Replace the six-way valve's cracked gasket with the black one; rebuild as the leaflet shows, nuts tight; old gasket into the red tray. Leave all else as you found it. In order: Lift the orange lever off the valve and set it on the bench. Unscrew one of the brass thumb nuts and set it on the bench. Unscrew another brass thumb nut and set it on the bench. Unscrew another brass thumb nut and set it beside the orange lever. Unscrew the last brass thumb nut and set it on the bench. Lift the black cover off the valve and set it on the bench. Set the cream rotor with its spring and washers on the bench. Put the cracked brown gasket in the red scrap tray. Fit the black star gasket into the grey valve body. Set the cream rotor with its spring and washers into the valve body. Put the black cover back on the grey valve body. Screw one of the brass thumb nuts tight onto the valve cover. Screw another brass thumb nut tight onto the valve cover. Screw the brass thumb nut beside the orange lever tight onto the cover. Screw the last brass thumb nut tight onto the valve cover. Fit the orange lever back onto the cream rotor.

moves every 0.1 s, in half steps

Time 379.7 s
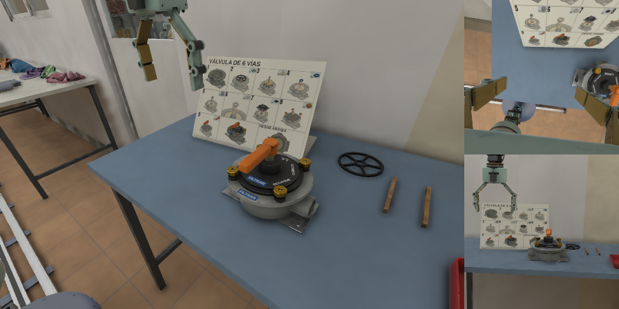C533 R459538398500600500579500439176e388368357

hold
B500497500
B500488500
B500476500
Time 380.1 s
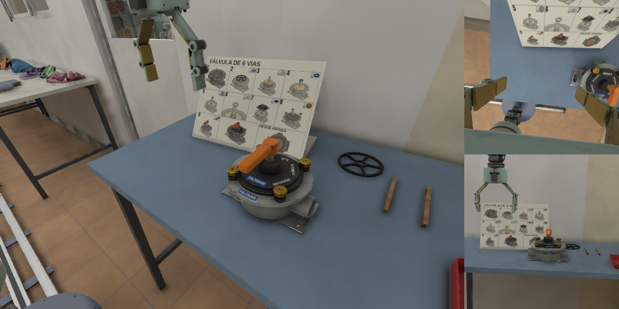C533 R461538397500600500579500439176e390368356

B500464499
B500454499
B500446499
B500442499
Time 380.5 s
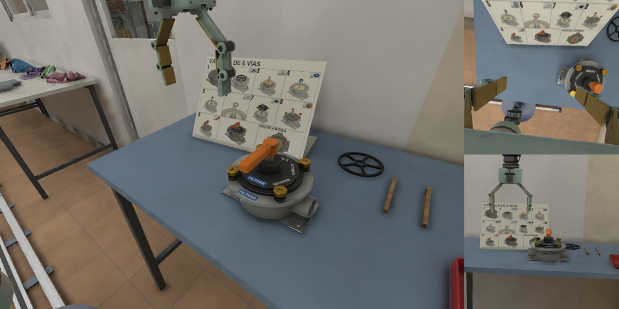C533 R478538383500600500579500438176e405368344

B500441500
B500441500
B500444499
B500449499
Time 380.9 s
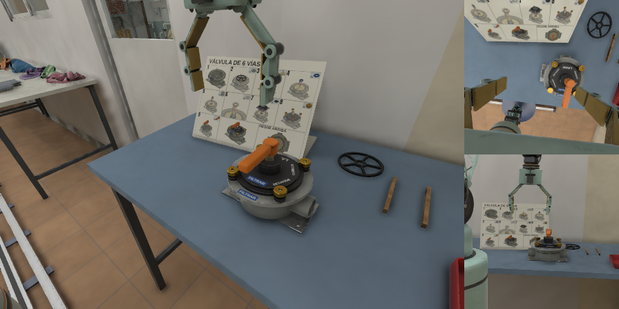C533 R498538367500600500579500438176e425368328

B500457499
B500467500
B500479500
B500491500
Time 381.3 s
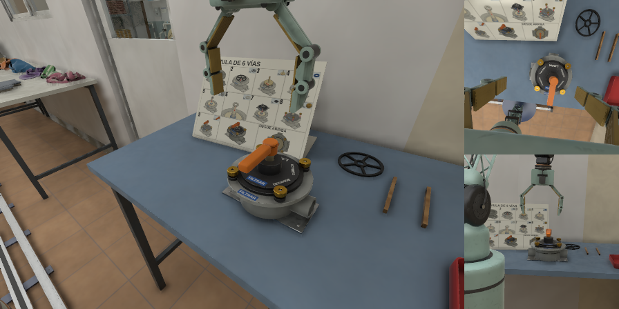C533 R509538359499600500579501438176e438368318

hold
hold
R507498495500500500460 B500499500
R515496488500500500460
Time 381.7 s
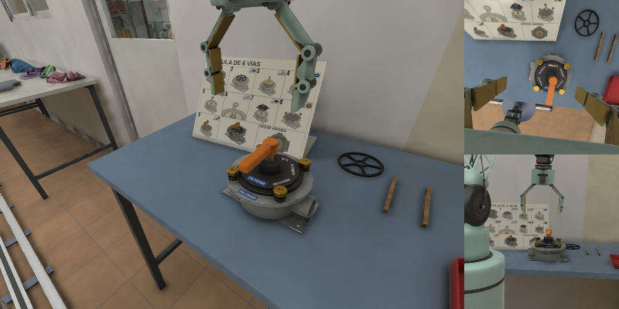C533 R509537359500600500579500438175e438368318

R528494476500498500460
R533494472500496500460
R533504472500496500460
R524518481498498499460
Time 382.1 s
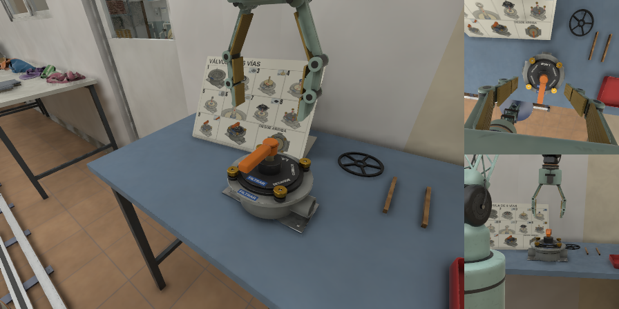C533 R516538353499600501580501440121e442369315

R513524489499498497461
R505522496499500497500
hold
hold
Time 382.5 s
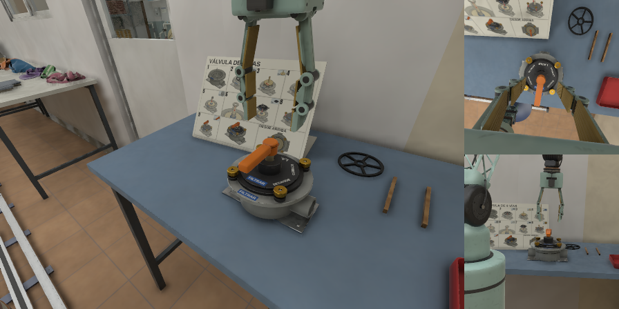C533 R517541352500600500580500440090e445371316

hold
R500500500
hold
hold
hold
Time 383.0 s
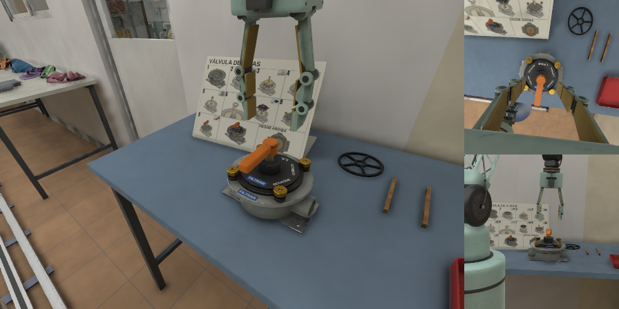C533 R517541352500600500580500440090e444371316

R500508500500500500462
R499516502
R499524502499502502500
R497524501500504500500
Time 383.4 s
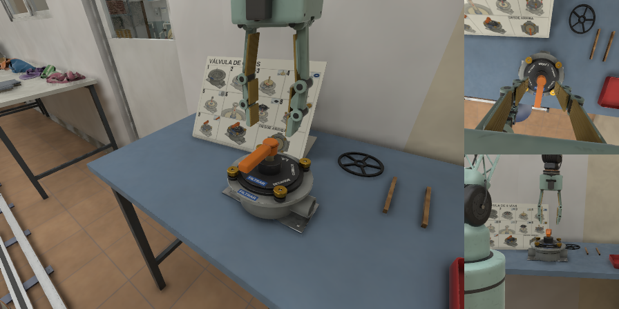C533 R517545352500600500580500439068e446372317

R499528502
R497532501500502500500
R500540500
R500544500
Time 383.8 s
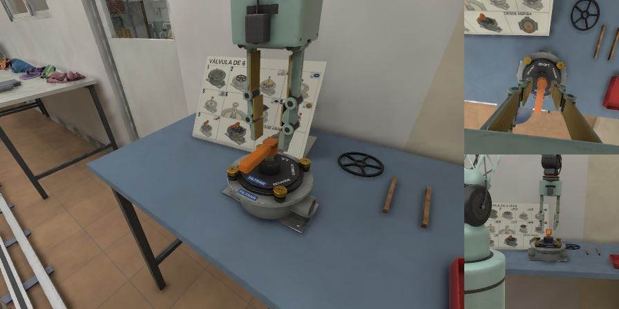C533 R517553352499600500579500438052e450376319

R500538500
R500528500
hold
R500502500
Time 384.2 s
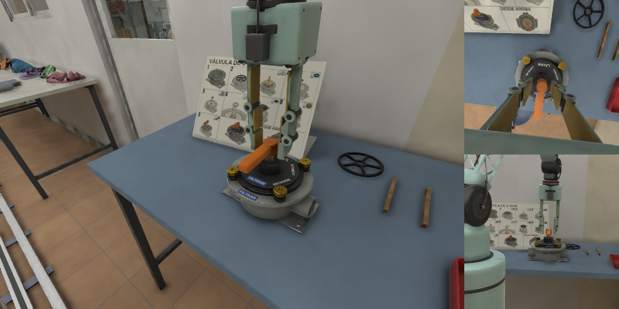C533 R517558352500600500579500438052e454378321

R500500500
R500500500500500500471
hold
R500500500
hold
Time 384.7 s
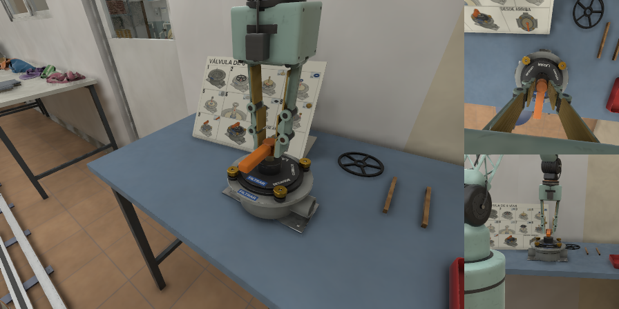C533 R517558352500600500579500438031e454378321

hold
hold
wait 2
R500492500
R500482500
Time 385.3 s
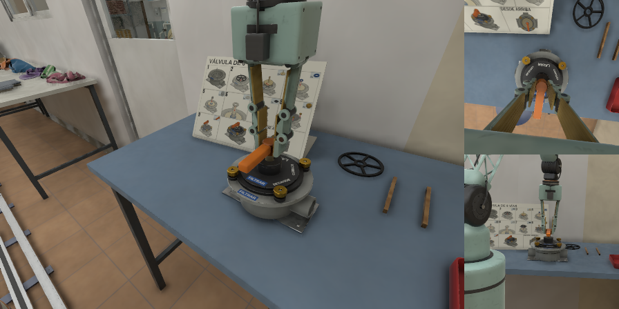C533 R517557352500600500579500438030e454378321

R500472500
R500466500
R500472500
R500480500
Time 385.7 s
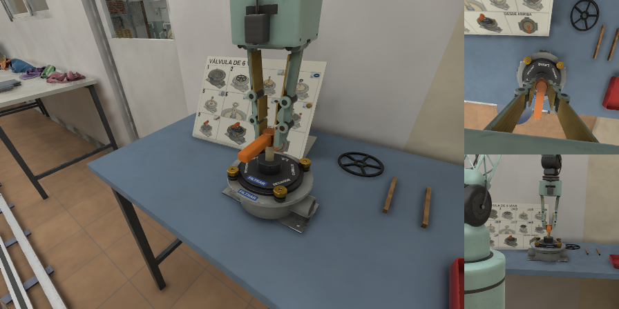C533 R517551352500600500579500438030e450375319

R500490500
hold
hold
R504490497
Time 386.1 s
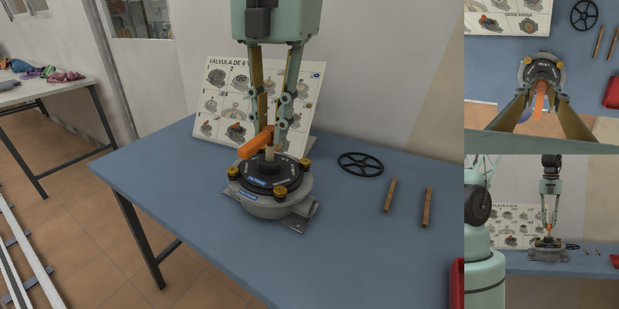C533 R517550352500600500579500438030e449375318

R510482494
R524486483
R543502473501500498500
R559526461503500499500
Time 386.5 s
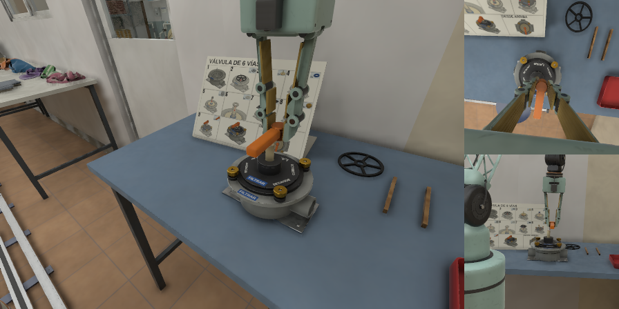C533 R522548349500600500579500438030e451375316

R569542453504500497500
R575554451503500495500
R573554450
R573556450502502492500
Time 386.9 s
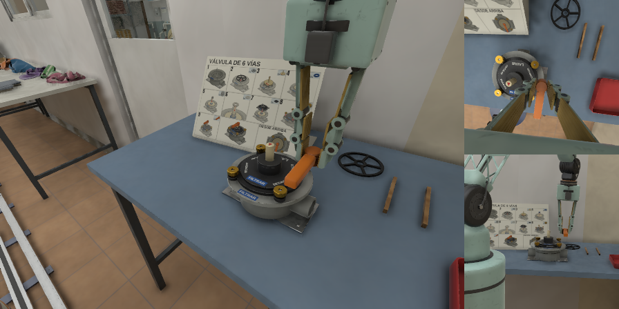C533 R538558339500600503579502439030e465384311

R575558451504502493500
R572556452504500493500
R572556452502500492500
R572558452
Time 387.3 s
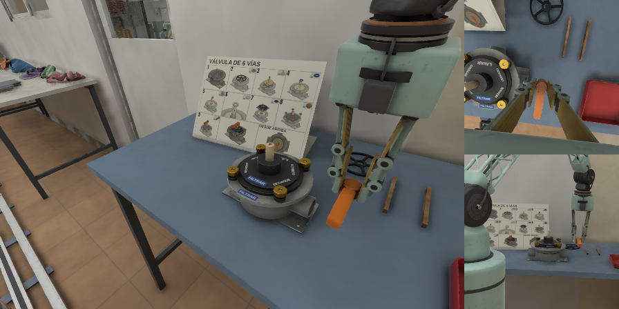C533 R554571328502600506579502438030e480395305

R569560454501502494500
R560562461503500495500
R548560468501500494500
R528548481
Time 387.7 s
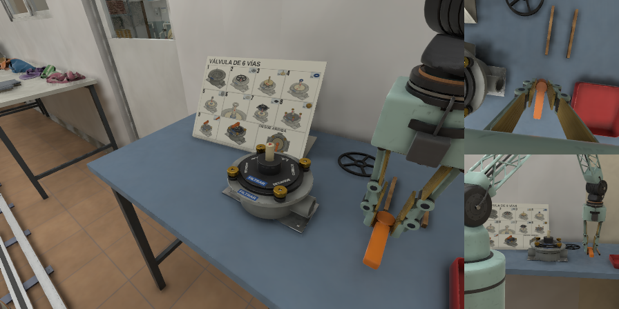C533 R567584320503600507579502438030e492407300

R511532492
R503512499500500496500
hold
hold
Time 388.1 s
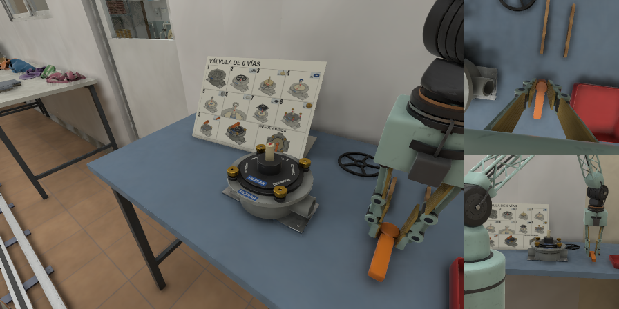C533 R569588318506600507578500438030e494410300

R500500500
R500502500
R500508500
R500514500
